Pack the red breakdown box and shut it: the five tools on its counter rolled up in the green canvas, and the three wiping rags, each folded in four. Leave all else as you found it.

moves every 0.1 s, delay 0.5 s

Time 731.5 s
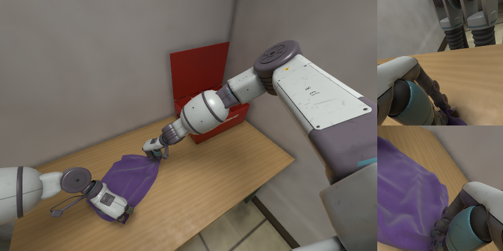C546 R453678359500600501404499529000t523546654i532562655m506561653e566551351 L430677290501600500405501531000t519453653i533440654m504440654e334564242 E488545

R500474505 L505473504499498500500
R500474506500499499500 L506473505499498500500e499490500
R500474506 L507474505500498500500e499489501
R501473507 L506474506500498500500
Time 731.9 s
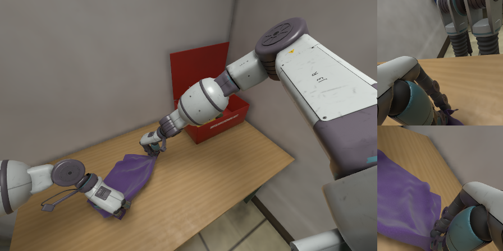C546 R452668360500600500405500530000t523546654i532562655m506561653e563539351 L430667292500600501405500530000t519453653i533440654m504440654e332560239 E488545

R502474506499499500500 L506475505500498500500
R502474506499498500500 L507474505500498500500
R502474505 L508473504500498500500
R501475504500499499500 L507475504499498500500
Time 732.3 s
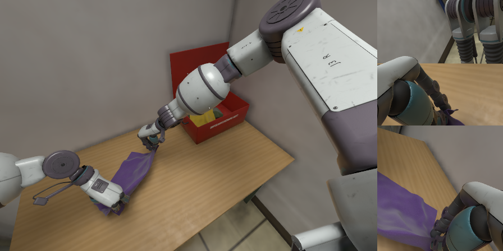C546 R452657363500600500404500529000t523546654i532562655m506561653e561526350 L432655293500600500404500527000t519453653i533440654m504440654e331557237 E488545

R502479504500499499500 L505479504
R501484503e492480491 L504485503500499499500
R501488503e500489495 L504488502500498499500
R501488503500499500500e504493497 L504487502
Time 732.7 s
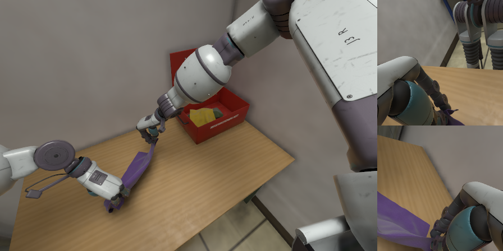C546 R452646365500600500404500527000t523546654i532562655m506561653e557511346 L435645295500600501403500524000t519453653i533440654m504440654e331553236 E488545

R502484504e525506502 L506483503500499500500
R502478504500499500500e546520506 L507478503500499500500
R504474504500499500500e553527507 L509474504500498500500
R505474505e545525504 L510473504
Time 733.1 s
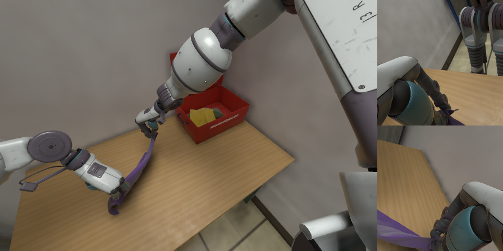C546 R453638367500600500403500526000t523546654i532562655m506561653e552499342 L437637297500600501403500522000t519453653i533440654m504440654e331551237 E488545

R505475505500498500500e538521502 L509474503499498500500
R503473505e529512499 L507474503500498500500
R502479503e519507499 L506479502
R501483502499499500500e512502498 L505483502500498500500
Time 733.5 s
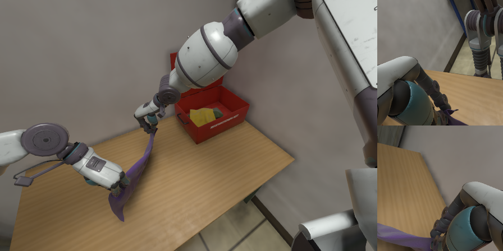C546 R454631368501600500403501525000t523546654i532562655m506561653e561501342 L439630298500600501402500521000t519453653i533440654m504440654e332549237 E488545

R501488502 L504489502
hold
hold
hold
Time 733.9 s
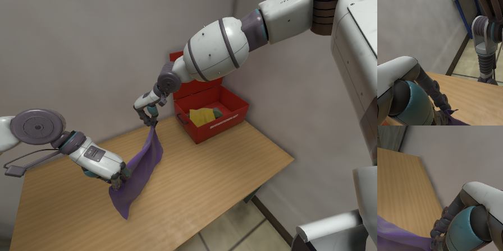C546 R455620370501600500403501522000t523546654i532562655m506561653e576508343 L442619299500600501402500518000t519453653i534440654m504440654e331545238 E488545

L499500500
hold
hold
hold
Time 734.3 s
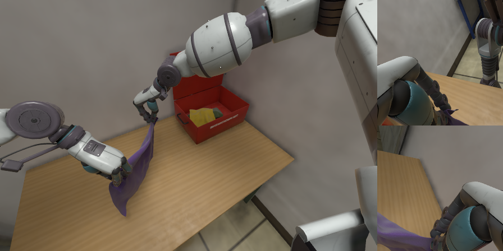C546 R456617371501600499402501522000t523546654i532562655m506561653e579509343 L443616300500600500401500516000t519453653i534440654m504440654e332544239 E488545

hold
hold
hold
hold
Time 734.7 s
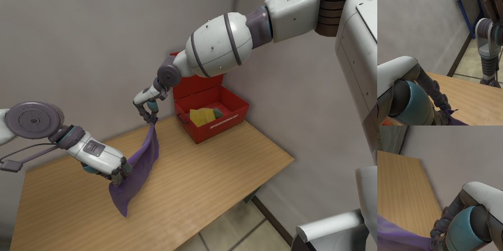C546 R456617371501600499402501522000t523546654i532562655m506561653e579509343 L443616299500600500401500516000t519453653i534440654m504440654e332544239 E488545

hold
hold
hold
hold
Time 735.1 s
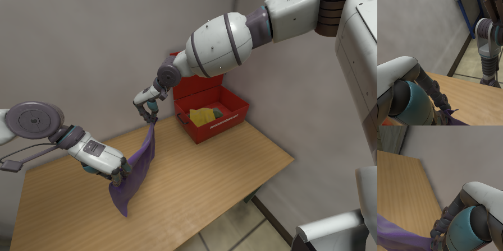C546 R456617371501600499402501522000t523546654i532562655m506561653e579509343 L443616299500600500401500516000t519453653i534440654m504440654e332544239 E488545

hold
hold
hold
hold
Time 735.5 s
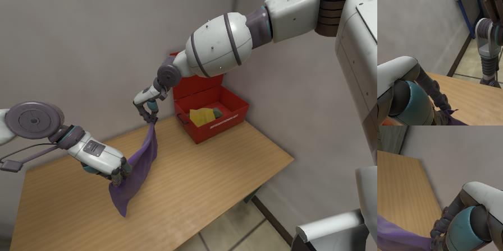C546 R456617371501600499402501522000t523546654i532562655m506561653e579509343 L443616299500600500401500516000t519453653i534440654m504440654e332544239 E488545

hold
hold
hold
hold
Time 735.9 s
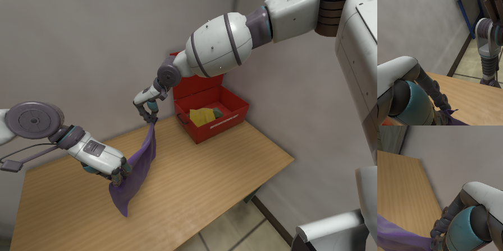C546 R456617371501600499402501522000t523546654i532562655m506561653e579509343 L443616299500600500401500516000t519453653i534440654m504440654e332544239 E488545

hold
hold
hold
hold
